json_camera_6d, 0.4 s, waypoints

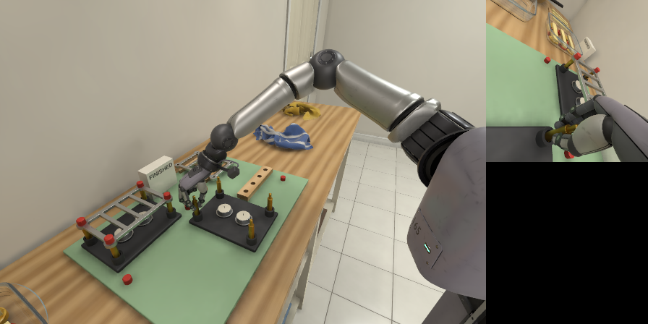R -128 116 633, 3 87 49, -95 18 -25, 5, tips 12 29 105, 20 45 106, 4 48 105, -9 36 47. Base. Camera 497, -2 -86 -51
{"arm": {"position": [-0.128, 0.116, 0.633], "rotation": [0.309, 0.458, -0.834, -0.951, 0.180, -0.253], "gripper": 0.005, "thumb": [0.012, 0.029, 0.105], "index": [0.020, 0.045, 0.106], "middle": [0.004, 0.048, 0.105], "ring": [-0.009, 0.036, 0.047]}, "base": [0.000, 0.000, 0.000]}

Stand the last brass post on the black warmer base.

{"arm": {"position": [-0.127, 0.123, 0.637], "rotation": [0.309, 0.459, -0.833, -0.950, 0.181, -0.253], "gripper": 0.000, "thumb": [0.015, 0.043, 0.100], "index": [0.018, 0.036, 0.102], "middle": [0.004, 0.043, 0.102], "ring": [-0.009, 0.035, 0.047]}, "base": [0.000, 0.000, 0.000]}
